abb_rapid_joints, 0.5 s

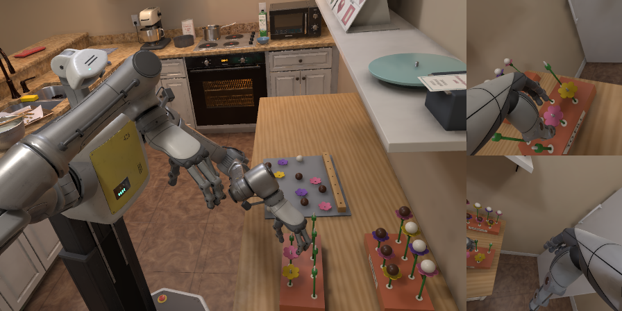R joints 111 76 -64 120 -88 103 -95, 464 -200 1348, 0 0 -100, 95 -32 0, 104, tips 9 -10 133, 25 112 135, 7 113 135, -11 113 131. L joints 37 26 -46 114 22 -86 43, 611 51 950, 0 0 -100, -93 37 0, 52, tips 13 -16 134, 27 -84 136, 7 -84 135, -11 -45 64. Torso joints 799. Base. Camera 754 -713 1776, -31 79 -53, 95 30 -11
T_ROB_R: MoveAbsJ [111.2,75.8,-64.5,119.8,-88.1,102.9,-94.9], vmax, fine, tool0;
T_ROB_R: g_MoveTo 103.7;
T_ROB_R: Set_thumb [8.8,-10.0,133.1];
T_ROB_R: Set_index [24.9,112.3,134.9];
T_ROB_R: Set_middle [6.5,112.7,135.3];
T_ROB_R: Set_ring [-11.4,113.1,131.3];
T_ROB_L: MoveAbsJ [36.8,26.3,-46.3,114.2,22.2,-85.6,43.1], vmax, fine, tool0;
T_ROB_L: g_MoveTo 51.7;
T_ROB_L: Set_thumb [12.9,-16.2,134.2];
T_ROB_L: Set_index [26.5,-84.2,135.7];
T_ROB_L: Set_middle [7.0,-83.9,135.4];
T_ROB_L: Set_ring [-10.6,-44.9,63.6];
Set_torso [799.1];
Set_base [0.0,0.0,0.0];

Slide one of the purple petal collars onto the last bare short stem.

T_ROB_R: Set_thumb [8.8,-9.9,133.1];
T_ROB_R: Set_index [24.9,112.2,134.9];
T_ROB_L: MoveAbsJ [30.6,36.4,-40.5,127.2,27.3,-88.1,41.9], vmax, fine, tool0;
T_ROB_L: g_MoveTo 58.1;
T_ROB_L: Set_thumb [12.6,-14.1,134.2];
T_ROB_L: Set_index [26.0,-88.1,135.7];
T_ROB_L: Set_middle [6.9,-88.2,135.3];
T_ROB_L: Set_ring [-10.6,-43.7,70.5];
